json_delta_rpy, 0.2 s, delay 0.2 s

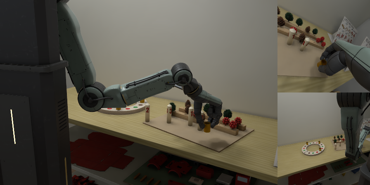R 283 -549 87, 3 -8 -100, 62 -78 8, 21, tips 20 35 149, 30 75 149, 8 75 150, -13 50 70. Base. Camera -813 -559 506, 93 26 -26, 27 -96 1

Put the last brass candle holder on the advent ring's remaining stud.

{"arm": {"position": {"x": 19.8, "y": 37.6, "z": 18.4}, "rotation": {"roll": -0.4, "pitch": 0.4, "yaw": 7.5}, "grip": 0.05, "ring": {"ring_x": 0.0, "ring_y": 0.6, "ring_z": -0.9}}}
